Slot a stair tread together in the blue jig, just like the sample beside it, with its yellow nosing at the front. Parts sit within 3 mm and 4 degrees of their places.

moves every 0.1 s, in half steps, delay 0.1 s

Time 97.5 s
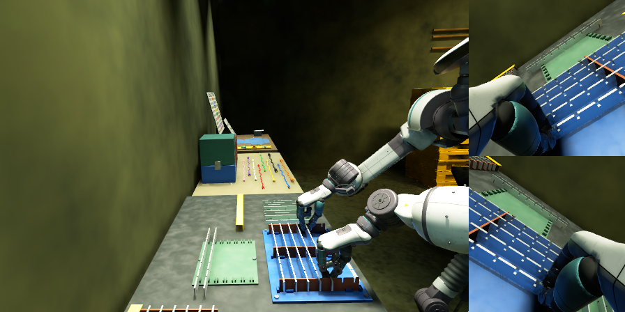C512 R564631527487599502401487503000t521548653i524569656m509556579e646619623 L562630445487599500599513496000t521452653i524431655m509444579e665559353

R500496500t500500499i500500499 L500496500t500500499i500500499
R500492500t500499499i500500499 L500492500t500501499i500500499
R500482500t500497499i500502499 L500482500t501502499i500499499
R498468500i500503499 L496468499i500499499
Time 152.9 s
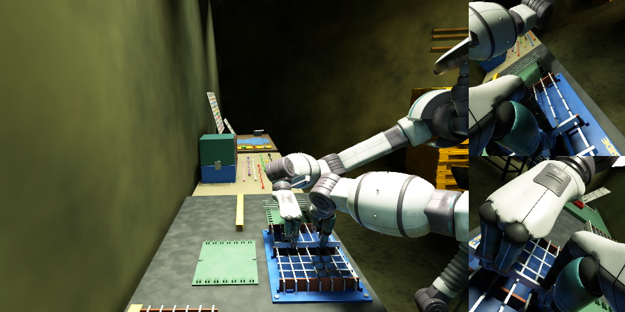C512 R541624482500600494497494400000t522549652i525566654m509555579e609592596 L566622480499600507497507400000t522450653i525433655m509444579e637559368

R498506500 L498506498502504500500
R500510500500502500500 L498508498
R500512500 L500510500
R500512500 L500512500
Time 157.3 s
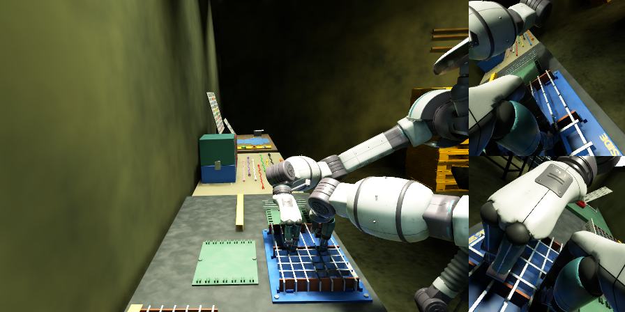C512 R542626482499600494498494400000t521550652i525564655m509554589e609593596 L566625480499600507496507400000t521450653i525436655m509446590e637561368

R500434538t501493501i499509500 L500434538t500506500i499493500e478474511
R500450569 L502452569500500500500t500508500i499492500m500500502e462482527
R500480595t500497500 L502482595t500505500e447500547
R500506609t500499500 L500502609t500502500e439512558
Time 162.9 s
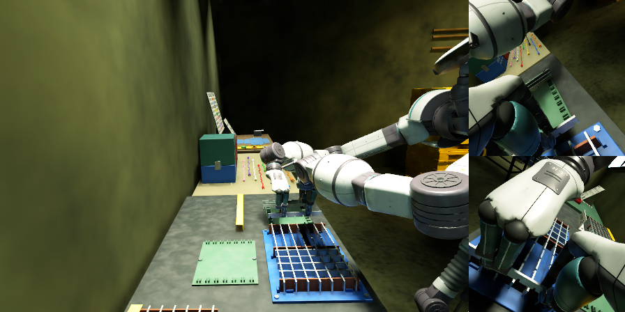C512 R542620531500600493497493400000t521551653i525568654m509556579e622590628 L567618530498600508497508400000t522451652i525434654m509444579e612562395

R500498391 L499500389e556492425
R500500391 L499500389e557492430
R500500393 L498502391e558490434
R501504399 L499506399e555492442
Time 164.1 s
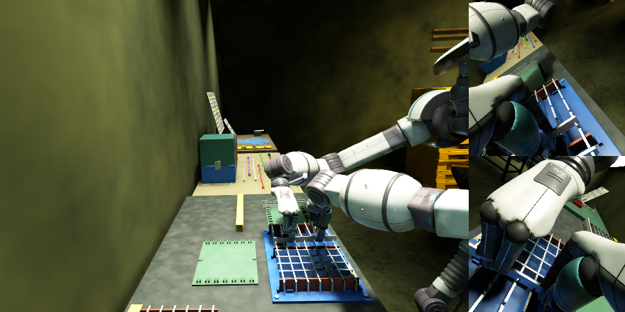C512 R542624492499600493497493400000t521551653i525568654m509556579e612593604 L567622490499600507497507400000t522451652i525434654m509444579e632560373

hold
L500502500500502500500
R502504502500502500500 L500504500500504500500
R502506502 L500506500500506500500
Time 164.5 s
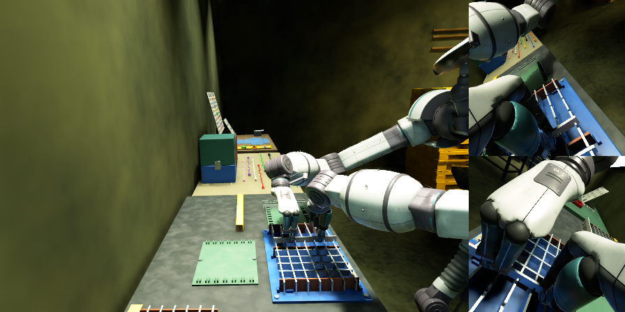C512 R542624492499600493496493400000t521551653i525568654m509556579e612593604 L567623490499600508496508400000t522451652i525434654m509444579e632561373

R500510502502502502500 L500510500
R500510500 L500512500
R502512500500500500500 L500512500
R500510500 L500510500
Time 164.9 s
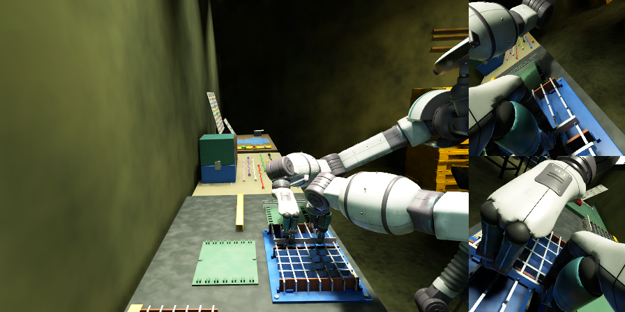C512 R542626492498600494495494400000t521550653i525568654m509556579e613594604 L567625490499600508494508400000t522451652i525434654m509444579e632562373

R500512500 L500510500
R500510500 L500510500
R500506500
hold
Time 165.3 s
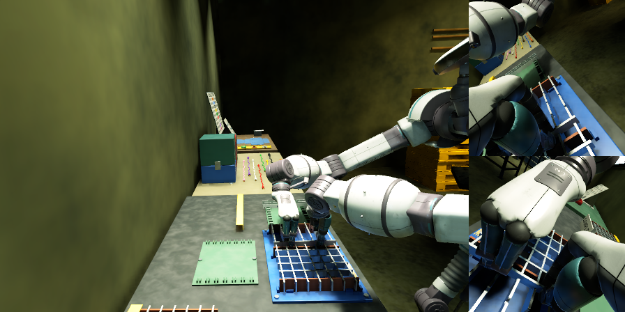C512 R542628492499600494495494400000t521550653i525568654m509556579e613595604 L567626490499600508494508400000t522451652i525434655m509444579e632563373

hold
Rt504525489i504476489 Lt502477490i505526488
R500498498t501508498i501493498 Lt500493498i501508498
Rt500499500i499500500 L500502498t500501500i500499500
R502496500i499501500 L500500498
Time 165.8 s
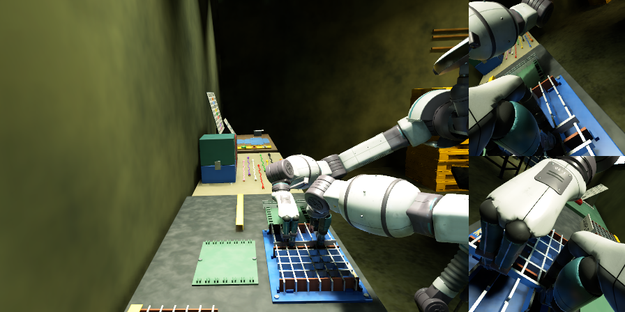C512 R542628492499600494495494400000t521548653i525568654m509556579e613595604 L567626490499600507494507400000t522451652i525432655m509444579e632563373

R500494500t500500499 L500498498t500501500i500500499
R500492500i500501499 L500494500t500502500i500501499
R500490500t500499499i500502499 L500490500t500504500i500499499
R500488500t500498500i500503500 L500488500t500504500
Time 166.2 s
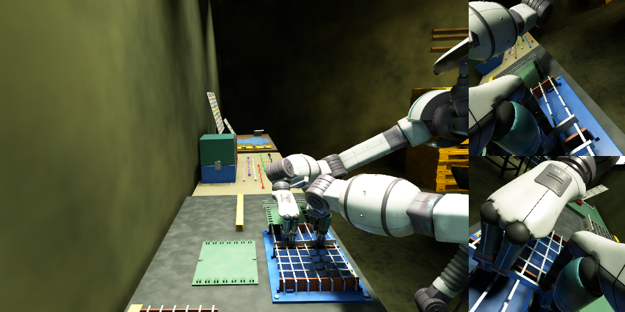C512 R542627492499600494495494400000t521548653i525570654m509556579e613594604 L567625490499600507494507400000t522454652i524431655m509444579e632562373

Rt500496500m500500502 Li500498500m500500501
Ri499502501m500497505 L500498500t500502501i499497501m500499504
Rt500497501m500499509 Lm500501508
Rm500500506 Lt500501501m500504507
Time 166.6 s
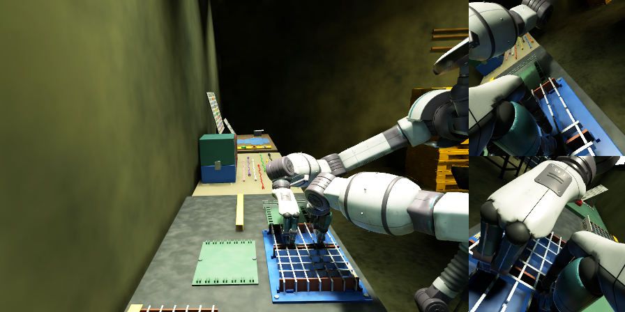C512 R542626492499600494495494400000t521544653i524573655m509553584e613594604 L567624490499600508494507400000t521457653i524428655m509444583e632562373

Rt500500501m500501509 L500500500500498500500i500502500m500502510
R500500498500498500500t500505500i500496500 L500502500t500496500i501505500
R500500498500494500500t500506500 L500504500500496500500i501506500
R498502498t500506499i500496500 L500506500t500495500i501506500
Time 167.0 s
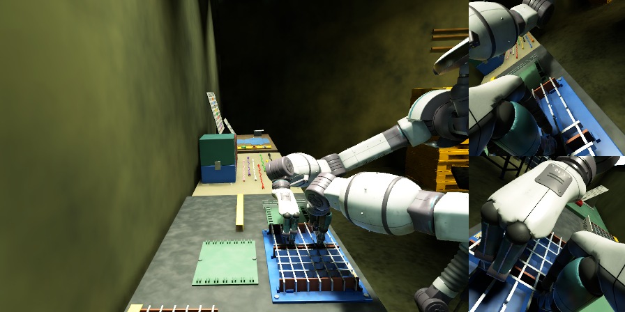C512 R542626492499600494497494400000t521546653i524571655m509554593e612594604 L567625490499600507496507400000t521454653i525431655m509446593e632562373

R498504498t500505500i500496500 L500506500t500496500
R500506500i500496500 L500508500t500496500
R500510500t500499500 L500510500t500498500i500502499
R500512500t501510496i502489496m500500499 L500510500t500497499i501506498m500500498
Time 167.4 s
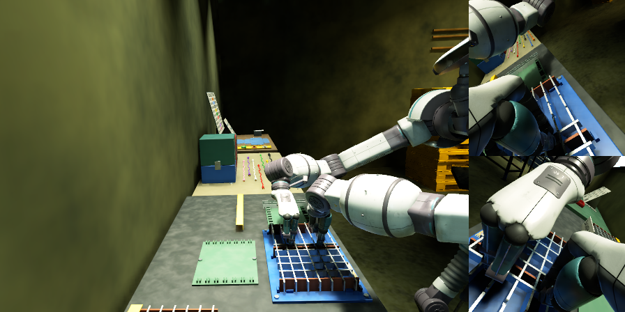C512 R542627492499600494498494400000t521550654i525568655m509554593e612594603 L567626490499600508496507400000t521450653i525434655m509446593e632563373

Rt502518493i503482493m500499496 L500510500t500496498i501508497m500500497
Rt502513496i502489496
R500506500t501506499i501496499m500500496 Lm500500498
Rt502505499 Li501507498
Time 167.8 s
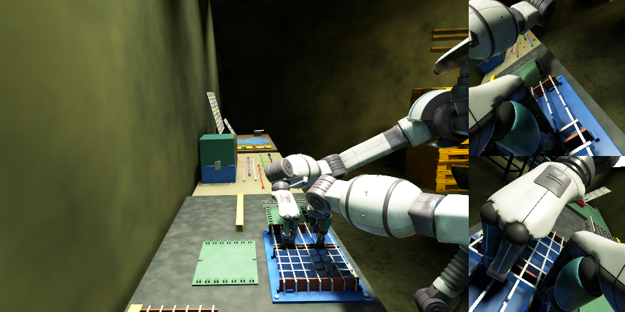C512 R542627492499600494498494400000t520552653i525565655m509554588e613594603 L567626490498600508496508400000t521451652i525435655m509446590e632563373

L500506498i501506498
R500494498t501502499i500497499m500500501 L500494498t500498500i500502500e498488498
R500476500t501496500i499503500m500500503 L500478500t500501500i500499500m500500501
R500450514t501492500i499507500m500500505 L498452514
R501434535t501492500i499507500 L499434534t500506500i499493500m500500502
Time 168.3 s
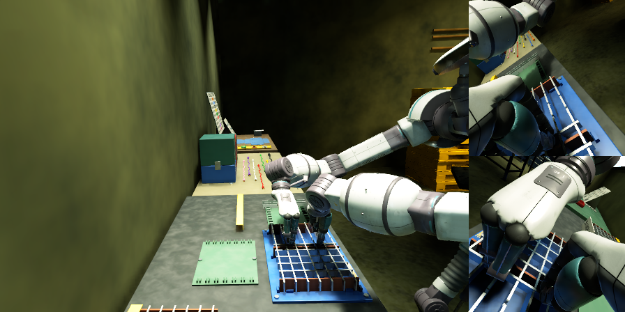C512 R542624492499600494498494400000t520550653i525567655m509554590e612593604 L567623490499600507496507400000t521451653i525435655m509446590e631560373

R500450567 L500448565t500507501i499492500m500500502
R500482593500500498500 L502480593t500505501m500500502e446496551
R500504607e532494571 L500500609e440502564
R498504609e534492572 L498502609e441506568
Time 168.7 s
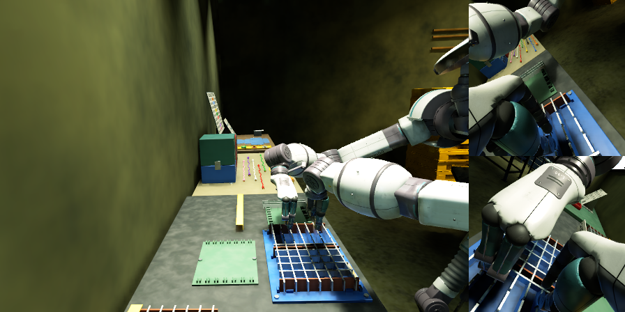C512 R542616507499600494498494400000t521543653i524573655m509554593e616590617 L567615506499600507496507400000t521457653i524427655m509446592e621559383

R498502607e534492568 L500502605t501500500e445508571
R503504604e537496562 L503504604e447508573
R501502603e537492560 L503502604e450506577
R500506605e538490556 L500502605e454506580
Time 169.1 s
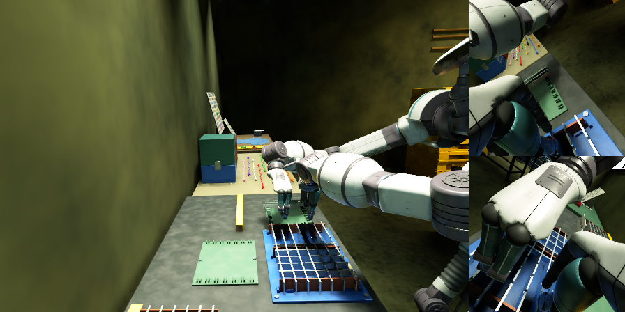C512 R542616531499600494498494400001t521543653i524573655m509554593e624588631 L567615529499600507496507400000t521457653i524427655m509446592e609560399

R498506605e536490554 L500504607e455508582
R498504605e537488552 L500504607e459506585
R500506605 L502504606e463506587
R500502605 L501500603e466502590
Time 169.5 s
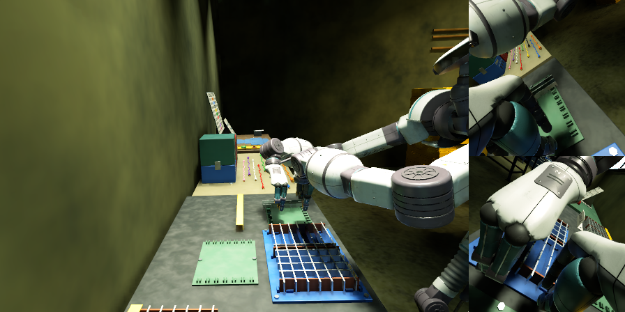C512 R542617554499600493498493400001t521543653i524573655m509554593e632586643 L567616552499600507496507400000t522457653i524427655m509446592e599561419

R502504606 L501502603e470502593
R500504605 L500504605e474504593
R498504605 L500504605e478504596
R501506603 L500504605e482504596
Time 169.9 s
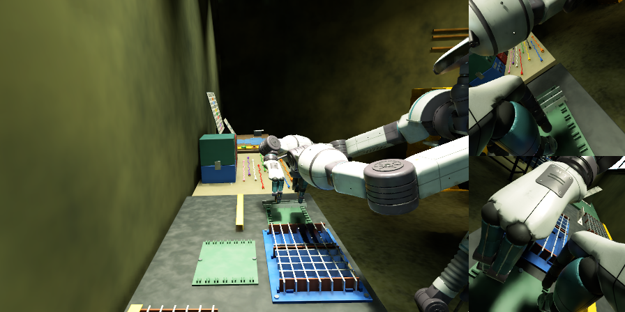C512 R542618577499600493498493400001t521543653i524573655m509554593e640583652 L567617575500600507496507400000t522457653i524427655m509446592e593562440

R501508603 L501508603e487504597
R501518599 L501518599e494510596
R499540575 L501542575e503522573
R500566542 L502566543e508536544
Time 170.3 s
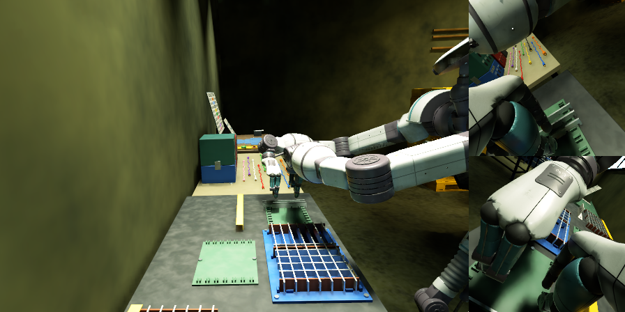C512 R542621599499600493498493400001t521543653i524573655m509554593e645581657 L567619597499600507496507400000t522457653i524427655m509446592e591564460

R498566514 L498564516e509536520
R498548502 L498550502e507528505
R498530498 L498532498
R504528499 L502528498
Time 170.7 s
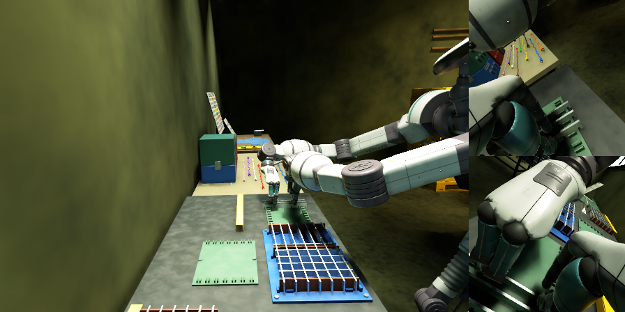C512 R542633602500600493498493400001t521543653i524573655m509554593e646585656 L567631601499600507496507400000t522457653i524427655m509446592e593570462

R502518500 L502518500
hold
hold
hold
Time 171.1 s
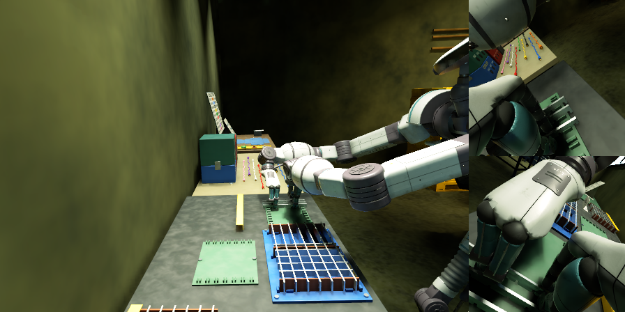C512 R542636602500600494498494400001t521543653i524573655m509554593e647586656 L567635601499600508496508400000t522457653i524427655m509446592e594572463

hold
hold
R501500504t500502500i500498500 L500500502t500497500i500503500
R501500508498502500500t500504500i500496500 Lt500495500i501505500
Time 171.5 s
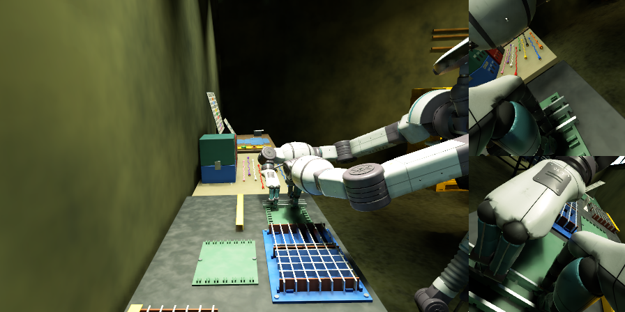C512 R542636602500600494498494400001t521543653i524573655m509554593e647586656 L567635601499600508496508400000t522457653i524427655m509446592e594572463

R501500506i500495500 L500500502t500495500i501505500
Rt500504500i500495500 Lt500495500i501506500
Rt500503500i500495500 Lt500499500i500504500
Rt501505499i501494498 Lt501487495i502514494m500500499
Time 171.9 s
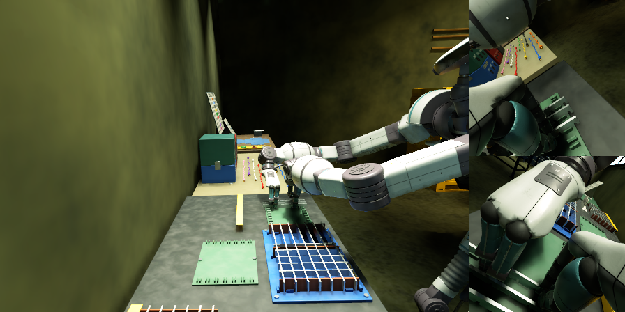C512 R543636603500600493497493400000t521546653i524569655m509554593e647586656 L567635601499600508496508400000t522453654i525431656m509446592e594572463

R500500500t503518493i504480491m500500497 Lt503473488i505527487m500500496
R500498500t504531486i506469484m500499496 L500500500t505463482i508535480
R500490500t505535483i507466481 L500490500i507534481m500500496
R500476500i506465481m500500496 L500476500t504465483i507535481m500500496
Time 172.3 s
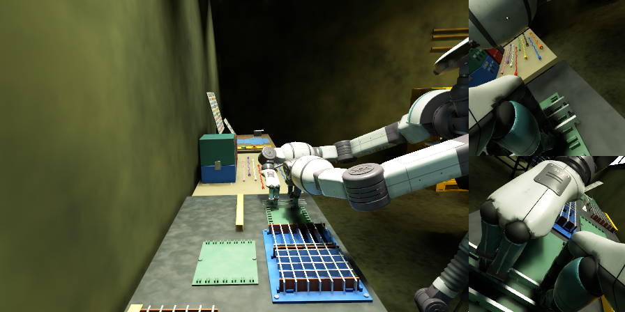C512 R543636603500600493497493400000t522549652i526566654m509554590e647586656 L567635601499600508496508400000t522450653i525433655m509446589e593572463

R501452496m500500496 L500452498m500500496
R502432488m500500496 L500432488m500500496e488458486
R500434460m500500496 L500434460
R501448425 L499448427m500500496
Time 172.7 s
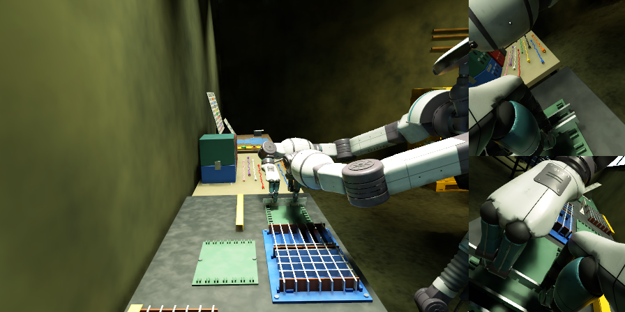C512 R542624601499600493496493400000t522549652i525566654m509554585e646582657 L567623599498600508497508400000t522450652i525433655m509446584e592564458

R500474403m500500496e473502480 L498474403
R498488394 L496490392
R500500393m500501497 L498500391m500499498e517498401
R502502393500498500500 L500502393e520496404
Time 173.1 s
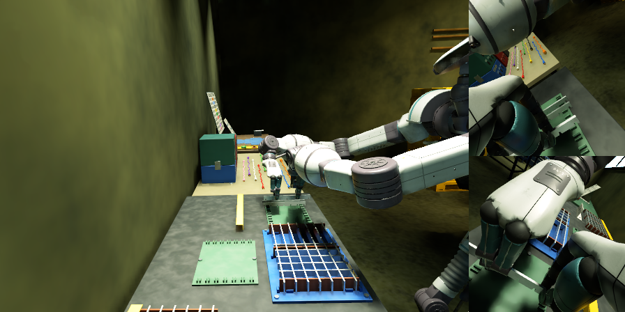C512 R542620580500600493497493400000t521549652i525566654m509554581e640584651 L567618579498600508497508400000t522450653i525433655m509446581e594563437

R500498395 L498500394e524496405
R500500393m500501499 L498502393e530500407
R500500393 L498500391e534498408
R500500393 L498500391e538496411
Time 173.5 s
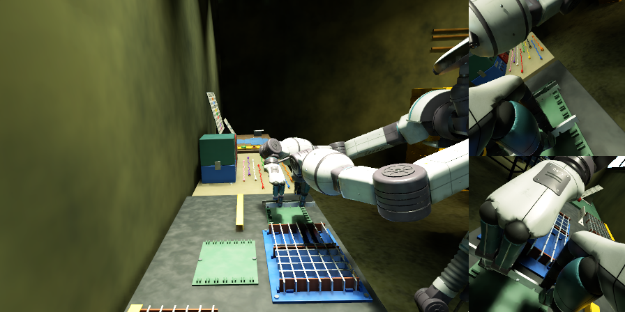C512 R542620557500600494497494400000t521549652i525566654m509555579e632587642 L567618556498600508497508400000t522450653i525433655m509445579e600563416

R502502393 L500504391e541498413
R500498393 L498502393e545496416
R500500393 L500500393e546494420
R500502393 L500502393e550494423
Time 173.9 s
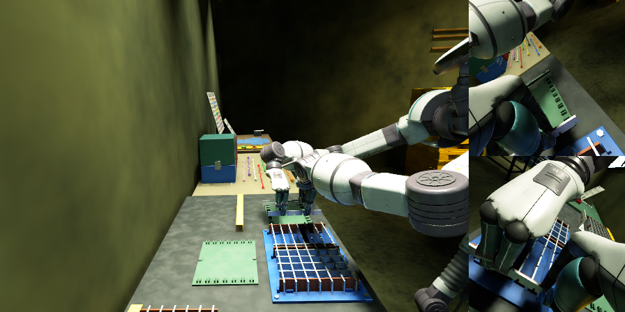C512 R542620534500600494497494400000t521549652i525566654m509556579e624590630 L567618533498600508497508400000t522450653i525433655m509445579e610562397

R500500393 L498502393e554494425
R500498395 L498500393e555492429
R500504403 L499504401e552492439
R500510417 L501510415e544496450
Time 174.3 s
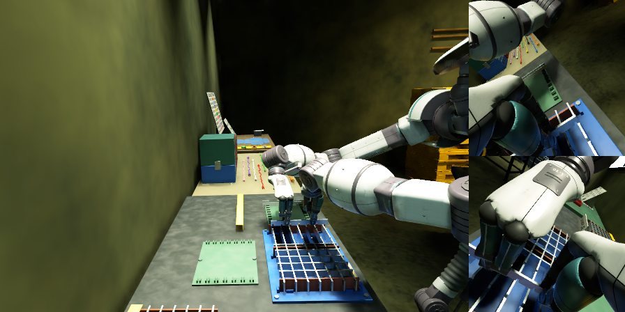C512 R542620511500600494497494400000t521549652i525566654m509556579e616591616 L567618510498600508497508400000t522450653i525433655m509445579e622560382

R500516449 L500518449
R501522480 L499524480
R498514500 L498514498
hold
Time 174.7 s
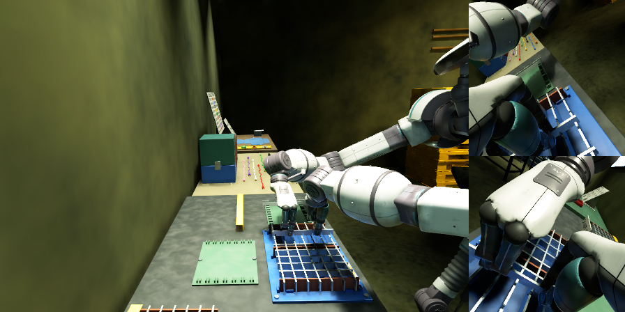C512 R542623502500600494497494400000t521549652i525566654m509556579e614593611 L567622500498600508497508400000t522450653i525433655m509445579e626562378

hold
hold
hold
R500500500
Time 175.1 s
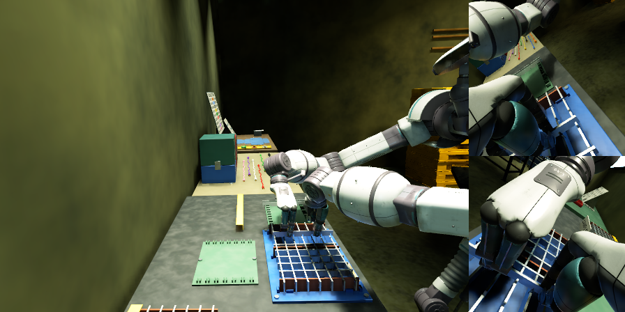C512 R542624502499600493497493400000t521549652i525566654m509556579e615593611 L567622500499600508497508400000t522450652i525433655m509445579e626561378

L500502500
R500504500502500500500 L498504500500502500500
R500508500502502500500 L498508498500504500500
R500510500 L498510498
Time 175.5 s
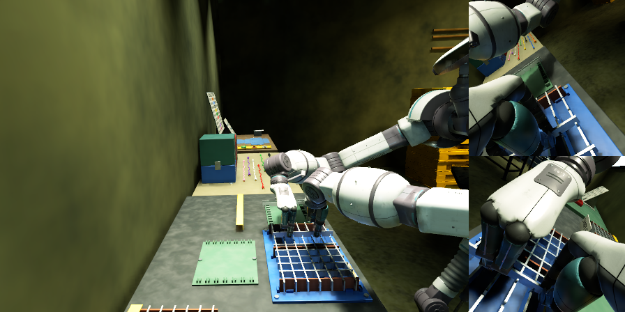C512 R542625502499600494496494400000t521549652i525566654m509556579e615593611 L567623500499600508495508400000t522450652i525433655m509445579e626562378

R500510500 L500510500
R500510500 L500510500
R500510500 L500510500
R500512500 L500512500
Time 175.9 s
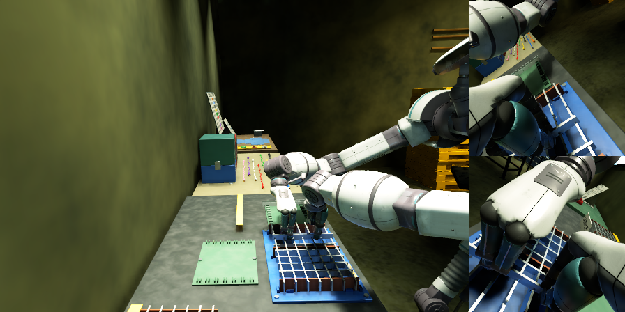C512 R542627502499600494496494400000t521549652i525566654m509556579e615594611 L567626500499600508495508400000t522450652i525433655m509445579e626563378

R502510500 L500512500
R502510500 L500512500
R500510500 L500510500
R500512500 L500512500
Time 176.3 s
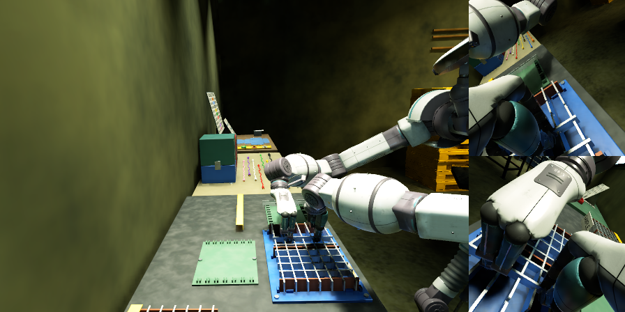C512 R542630502499600494496494400000t521549652i525566654m509556579e616596611 L567628500499600508495508400000t522450652i525433655m509445579e626564379

R500510500 L500512500
R500506500
hold
hold
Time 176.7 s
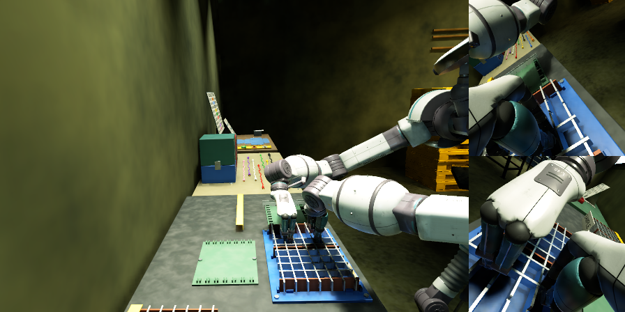C512 R542631502499600494496494400000t521549652i525566654m509556579e616596610 L567629500499600508495508400000t522450652i525433655m509445579e627565379

Rt503519493i503480492 L500502500500500500500t502480492i504521491
R500500500t500502499i500498499 L500500500t500498499i500502499
R500498500t500499500i501500500 Lt499500500i498500500
R500496500i501500500 L502498500t498501500i493499500
R500494500t501500500i500500499 L500496500
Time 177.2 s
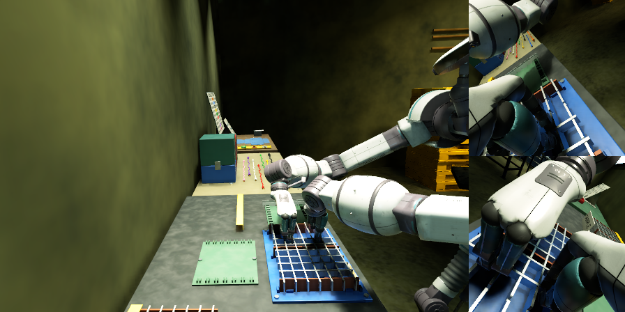C512 R542631502499600494496494400000t521547652i525568655m509556579e616596610 L567629500499600508495508400000t522452653i526431655m509445579e627565379

R500494500t501500500i500500499 L500494500t500501499i499500499
R500488500t500498499i499503499 L500488500t500503500i499498499
R500478502t500497499 L500478502i499497499e496484499
R500456510 L500456510t500502500i500497499e492474501
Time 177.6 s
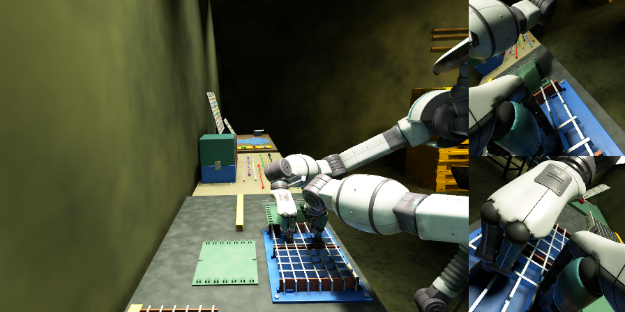C512 R542628502499600494496494400000t522546652i525570654m509556579e616595611 L567627500499600508495508400000t522454653i524430655m509445579e626563378

R500440524t500499501i500502501m500500502 L500440524t500502500i500498500m500500502
R500452557t500499501m500500505 L502452557m500501509
R501480589i500501501m500499505 L501478589
R500498607m500499509e532490570 L498494607m500500504e441502568
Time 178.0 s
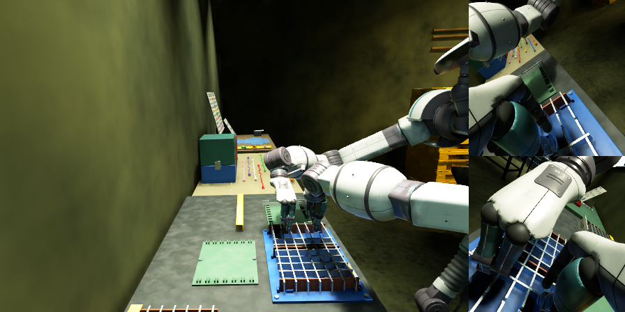C512 R542618510499600495496495400000t521544653i524573655m509555582e617591619 L567617508499600508495508400000t522456653i524427654m509446584e620561385

R498500609i499501500m500500506e534488570 L498498609m500500503e443500572
R500500605m500500507e535490562 L502500606500498500500m500500503e446504575
R503500602m500500505e538492558 L503500604t500501501e450506579
R501500603e536488554 L501500603m499500504e453504582
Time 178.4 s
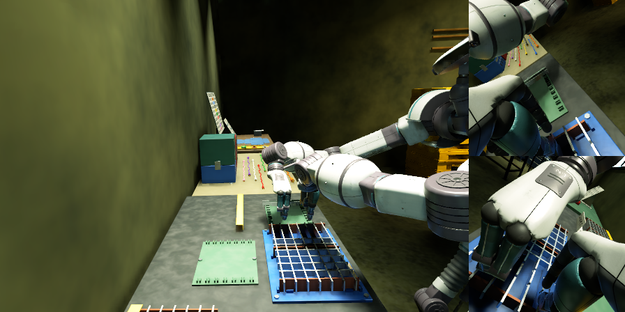C512 R542618534499600494496494400000t521543653i524574655m509555590e625589633 L567617532499600507496507400000t522457653i524427654m509446589e607561402

R500502605e537488552 L502502606e457504585
R500504605500498498500e535488550 L502502607e461504587
R498502605t500499501e534486545 L500502605e462504589
R499500603e534484544 L501500603e468502590
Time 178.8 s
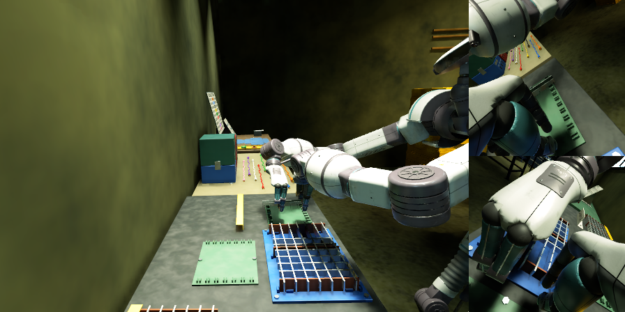C512 R542619556499600494497494400000t521543653i524574655m509554593e633586644 L567617555499600507496507400001t521457654i524427654m508446593e598562421

R501500603 L501500603e472502593
R501500603 L502500606e476502595
R502502606 L502502606e480502596
R500502605 L500502605e483500597
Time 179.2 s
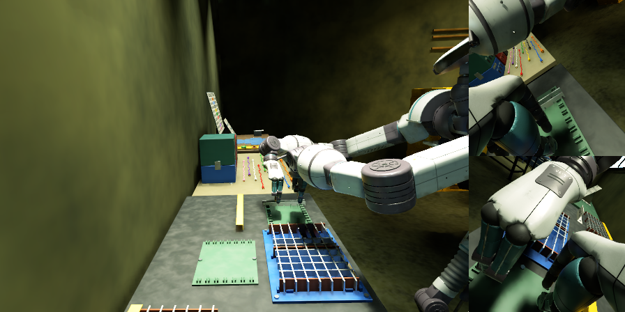C512 R543619579500600493497493400001t521542654i524574655m509554593e641583653 L567617578500600507496507400001t521457654i524427654m508446593e593562442

R499500603500500500500 L500502605e489500599
R501508601 L501508603e495504598
R500520595 L500520595e500512593
R500548567 L502548567e506526568
